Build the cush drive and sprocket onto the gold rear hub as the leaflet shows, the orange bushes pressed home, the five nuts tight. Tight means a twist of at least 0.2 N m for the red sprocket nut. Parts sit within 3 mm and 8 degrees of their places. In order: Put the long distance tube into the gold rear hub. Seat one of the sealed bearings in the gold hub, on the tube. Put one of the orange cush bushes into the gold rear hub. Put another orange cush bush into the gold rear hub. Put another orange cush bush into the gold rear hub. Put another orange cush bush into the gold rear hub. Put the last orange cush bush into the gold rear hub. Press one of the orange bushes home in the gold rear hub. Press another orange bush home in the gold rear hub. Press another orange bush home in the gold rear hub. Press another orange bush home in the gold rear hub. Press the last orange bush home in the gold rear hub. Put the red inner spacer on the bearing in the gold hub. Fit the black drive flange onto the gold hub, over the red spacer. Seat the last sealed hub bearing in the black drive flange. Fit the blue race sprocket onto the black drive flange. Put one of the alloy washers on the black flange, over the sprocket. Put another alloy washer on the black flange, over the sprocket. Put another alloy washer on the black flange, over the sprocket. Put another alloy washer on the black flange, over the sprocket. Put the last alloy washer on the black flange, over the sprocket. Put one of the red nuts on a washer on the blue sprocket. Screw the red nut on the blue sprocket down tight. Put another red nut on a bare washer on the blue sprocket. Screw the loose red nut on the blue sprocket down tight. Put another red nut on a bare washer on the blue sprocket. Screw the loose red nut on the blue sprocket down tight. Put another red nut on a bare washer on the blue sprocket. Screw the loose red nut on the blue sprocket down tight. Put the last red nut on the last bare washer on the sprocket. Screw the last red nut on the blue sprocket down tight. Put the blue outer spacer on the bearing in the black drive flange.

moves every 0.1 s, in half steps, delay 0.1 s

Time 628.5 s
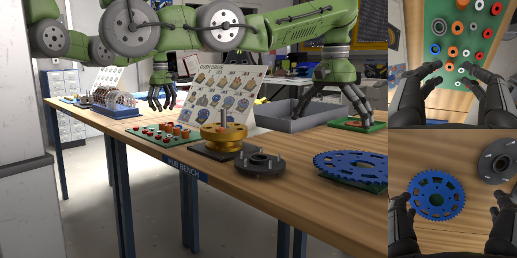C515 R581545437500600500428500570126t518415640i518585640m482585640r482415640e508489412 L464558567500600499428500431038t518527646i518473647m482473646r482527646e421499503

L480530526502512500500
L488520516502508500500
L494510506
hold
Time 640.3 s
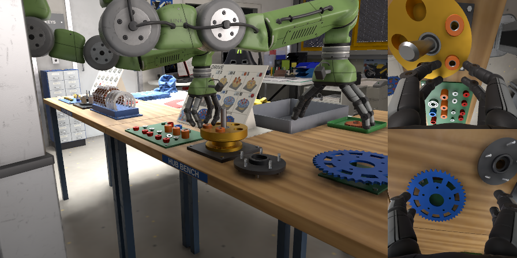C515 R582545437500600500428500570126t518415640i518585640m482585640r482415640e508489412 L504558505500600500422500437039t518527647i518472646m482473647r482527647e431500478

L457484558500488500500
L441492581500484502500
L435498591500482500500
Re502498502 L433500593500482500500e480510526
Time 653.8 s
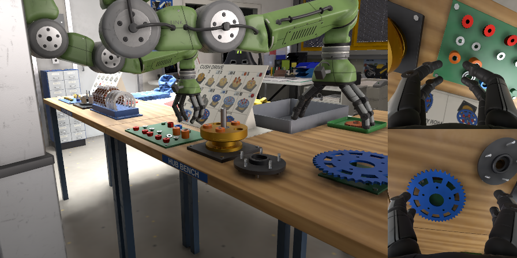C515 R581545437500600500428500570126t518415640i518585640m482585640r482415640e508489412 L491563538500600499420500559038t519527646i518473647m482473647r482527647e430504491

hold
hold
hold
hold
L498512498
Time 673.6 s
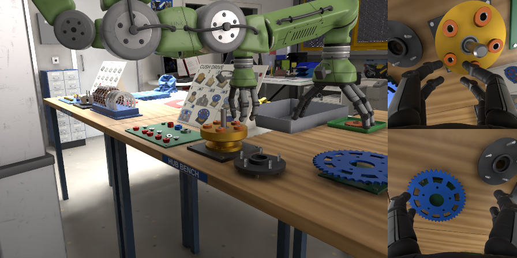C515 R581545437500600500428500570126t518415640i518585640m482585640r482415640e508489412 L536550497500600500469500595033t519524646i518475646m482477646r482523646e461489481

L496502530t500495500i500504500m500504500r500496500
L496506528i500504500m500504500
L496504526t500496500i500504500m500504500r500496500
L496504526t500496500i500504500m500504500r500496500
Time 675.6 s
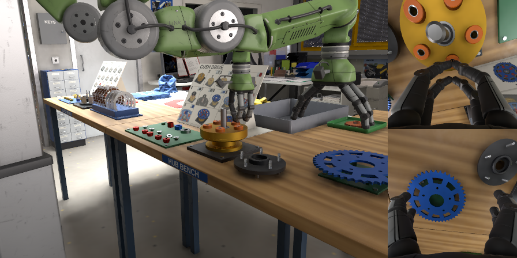C515 R582545437500600500428500570126t518415640i518585640m482585640r482415640e509490412 L537557510499600500469500595000t519506646i518493646m482493647r482507647e464488487

L478428502500516496500t500489495i500516492m500519491r500481491e478500498
L456436504500536498500m500518491e466512500
L438464509500556500500m500518491r500482491e460526500
L428486515500568500500t500490495
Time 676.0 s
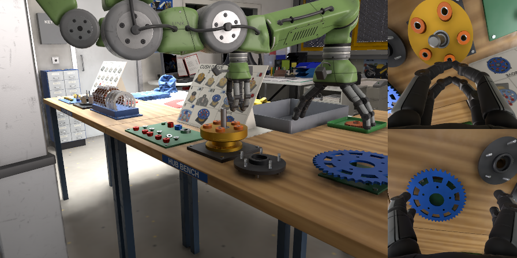C515 R582544437500600500428500570126t518415640i518585640m482585640r482415640e508489412 L531545511500600500488500599000t519505646i518494646m482495647r482505647e456491486

L428506517500572502500
L432514517500572502500
L442526515500558502500t500492496i500511495m500514493r500486493
L460542508500538502500t500499499i500502499m500506498r500495498
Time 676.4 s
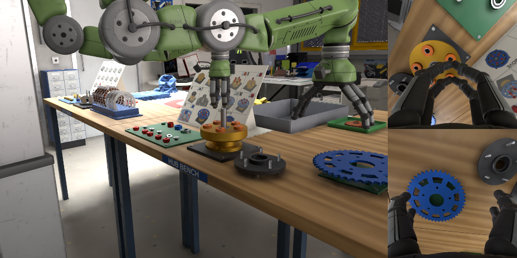C515 R582545437500600500428500570126t518415640i518585640m482585640r482415640e508489412 L517547514500600501539500592000t519505646i518494646m482495647r482505647e445500486

L476552502500520500500m500505498
L490554500500508500500
L496552500m500505497r500495497
L496546500
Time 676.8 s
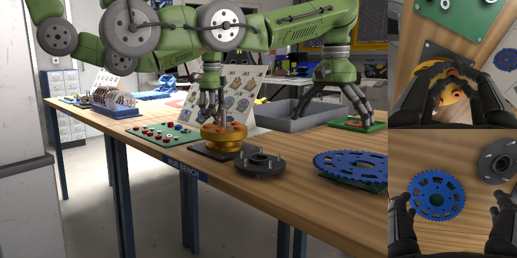C515 R581544437500600500428500570126t518415640i518585640m482585640r482415640e508489412 L513557515500600501551499586000t519506646i518493646m482494646r482505646e443505485

L494550498r500497499
Lm500504500r500498500
L496538498m500503500
L496524498r500499501
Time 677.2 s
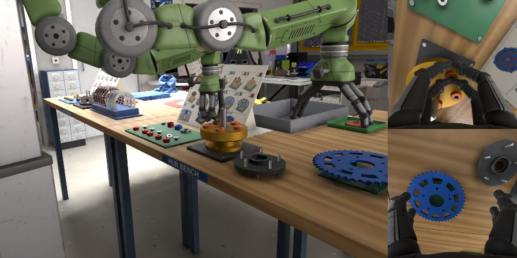C515 R580544437501600500428500570126t518415640i518585640m482585640r482415640e509489412 L513558515503600500551498586000t519506646i518493646m482494644r482505643e442506486

L494506498m500502500
L494484496r500500501
L496468496m500502500
L496464498
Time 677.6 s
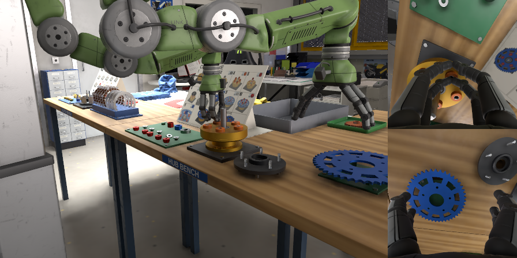C515 R582545437500600500428500570126t518415640i518585640m482585640r482415640e509489412 L513556515500600500551500586000t519506646i518493646m482493645r482506645e443505485

L494474498
L494486498
hold
hold
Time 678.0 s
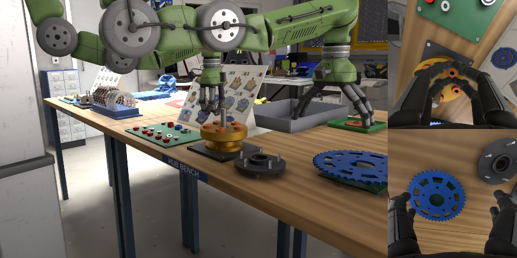C515 R581544437500600500428500570126t518415640i518585640m482585640r482415640e508489412 L513552515500600500551500586000t519506646i518493646m482493645r482506645e443503485

hold
hold
L486494484
L474490466m500503499
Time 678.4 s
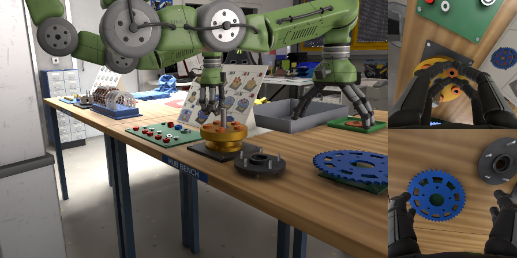C515 R582545437500600500428500570126t518415640i518585640m482585640r482415640e508489412 L513552515499600500550500586000t519506646i518493646m482493645r482506645e442503485

L462488450r500497499
L458492444
L466510454
L478530472
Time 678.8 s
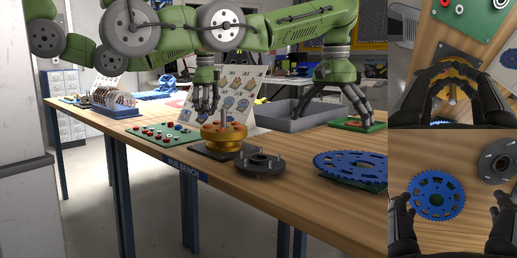C515 R581544437500600500428500570126t518415640i518585640m482585640r482415640e508489412 L506550505500600501550499586000t519506646i518493646m482493645r482506645e434506479

L490546488
L496552498
L498546500m500504499
Re502498500 L496544498m500503500r500499500e498524500
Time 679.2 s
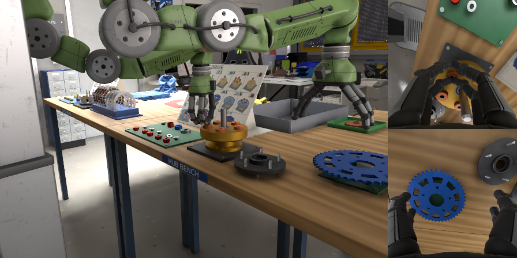C515 R581544437500600500428500570126t518415640i518585640m482585640r482415640e509489412 L504558502500600501551499586000t519506646i518493646m482493644r482504644e432510478

L494544498m500502501r500500501
L496538498
L496520498r500500502
L496496498m500500502
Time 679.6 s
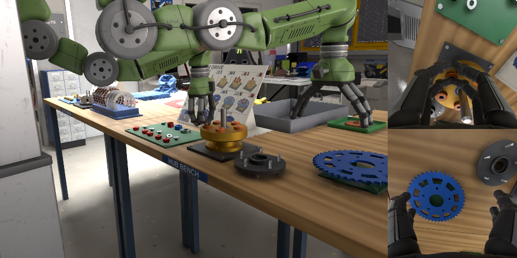C515 R581544437501600500428500570126t518415640i518585640m482585640r482415640e509489412 L504558502503600500550498586000t519506646i518493646m482494643r482505643e432511478

L498462496500502506500r500501502
L502430492500506502500
L512428476500520500500r500499499
L522452460500536500500
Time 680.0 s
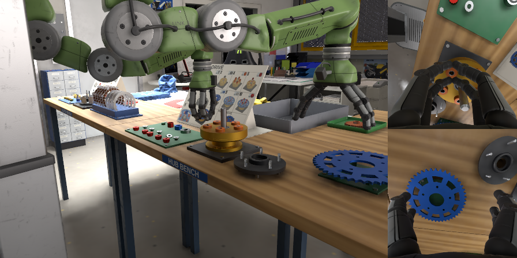C515 R582545437500600500428500570126t518415640i518585640m482585640r482415640e508489412 L505549501500600500554500584000t519506646i518493646m482493645r482507645e434505478

L536478450502548502500r500498499
L544496446500554502500
L546510446500554500500m500502499
L540520452500548498500
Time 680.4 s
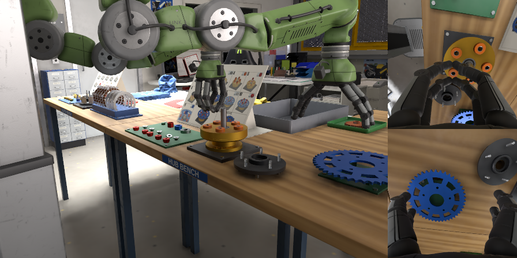C515 R581544437500600500428500570126t518415640i518585640m482585640r482415640e508489412 L513545490499600500580501560000t519506646i518493646m482493645r482507645e442503475

L526534464500534498500r500498500
L512546478500522498500
L502552490r500497500
L498554498m500503499r500497499
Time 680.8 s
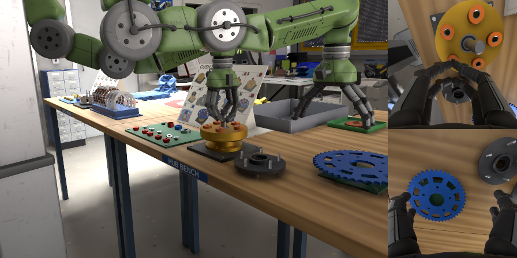C515 R582545437500600500428500570126t518415640i518585640m482585640r482415640e508489412 L519554483499600501592500539000t519506646i518493646m482493645r482507645e444508473

L498548500
L494546498498500500500t500497499i500506498m500506498r500494498
L494548498t500493498i500514496m500513495r500487495
L494546500t500491497i500517494m500516493r500484493
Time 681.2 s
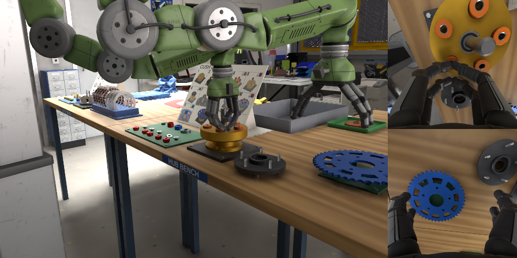C515 R580544437501600500428500570126t518415640i518585640m482585640r482415640e509489412 L520557483501600503592498539000t519504644i518491644m482494645r482506645e445509472

L492534498m500516493r500484493
L488518498m500517493
L488496498r500484493
L488476498m500517492r500483492
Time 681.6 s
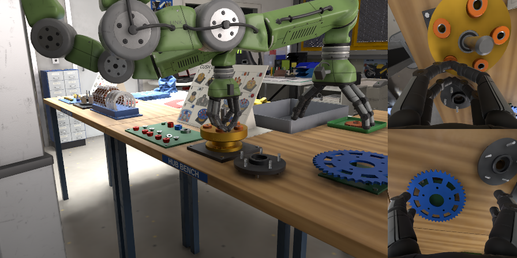C515 R582545437500600500428500570126t518415640i518585640m482585640r482415640e509489412 L520557483500600502592499539000t519503644i518492645m482495646r482505646e444508472

L492466498
L494468498
L496482500m500517492
Lm500518492r500482492
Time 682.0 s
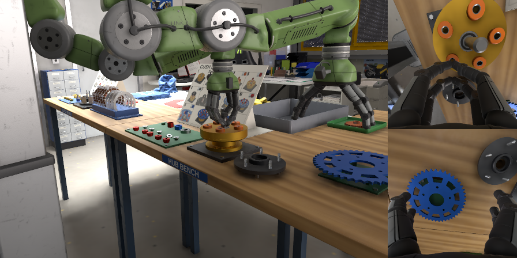C515 R581544437500600500428500570126t518415640i518585640m482585640r482415640e508489412 L519552483500600500592500539000t519504645i518493646m482495646r482505646e444506473

hold
hold
Lt500494497i500511495m500513493r500486493
Lt500499500i500503499m500505498r500495498
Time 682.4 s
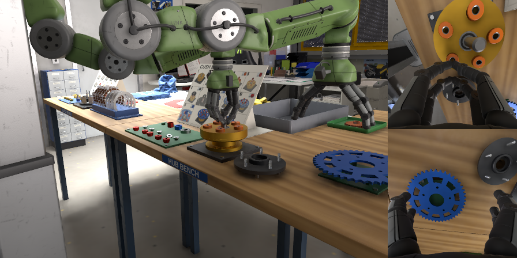C515 R582545437500600500428500570126t518415640i518585640m482585640r482415640e508489412 L519552483500600500592500539000t519504645i518493646m482495647r482505647e444506473

L504496502t500500499r500495497
L522492508m500505497
L542488516m500505497r500495497
L560490521
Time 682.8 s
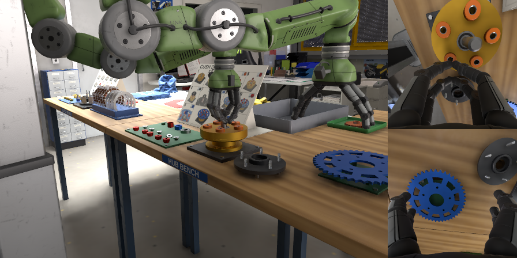C515 R581544437500600500428500570126t518415640i518585640m482585640r482415640e508489412 L523551484500600500592500539000t519506645i518493646m482494647r482506647e450503474

L558500521
L538518514m500504498r500495498
L518534506
L502546502
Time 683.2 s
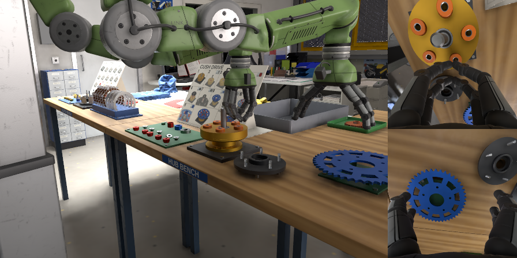C515 R582545437500600500428500570126t518415640i518585640m482585640r482415640e508489412 L534553488499600500592501539000t519506645i518493646m482494646r482506646e458499476

L496548500r500496498
L496542498
L492546498t500496499i500509496m500510495r500490495
L490546498t499492498i500515494m500517492r500483492
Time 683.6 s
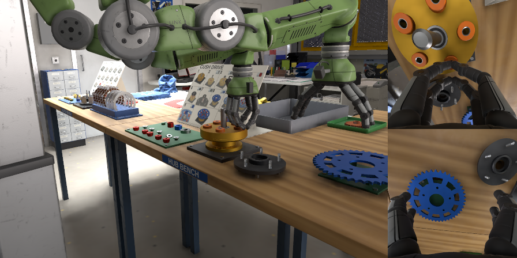C515 R581544437501600500428500570126t518415640i518585640m482585640r482415640e508489412 L535558488501600502592498539000t519504643i518493645m482494646r482506646e459500476

L490538498
L488524498m500517492r500483492
L486506498i500516494
L486484498
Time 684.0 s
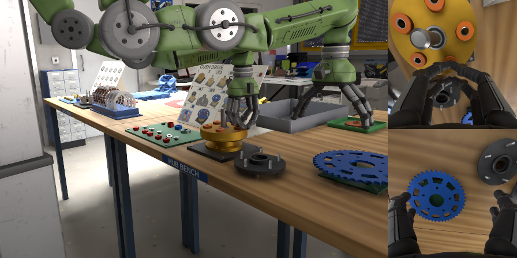C515 R581545437500600500428500570126t518415640i518585640m482585640r482415640e509489412 L535558488501600502592499539000t519502643i518492645m482495646r482505646e458500476

L490470498r500483492
L494464498t500491496m500517492
L494476498i500516493m500518492r500482492
L496488498
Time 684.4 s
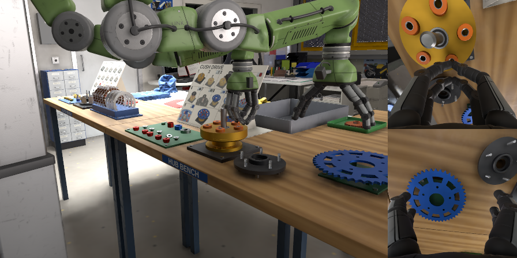C515 R582544437500600500428500570126t518415640i518585640m482585640r482415640e508489412 L534552488500600501592500539000t518504645i518493646m482495646r482505646e458499476

Li500516492
Lm500518491r500482491
L496500500
Lt500497499i500506497m500508496r500491496
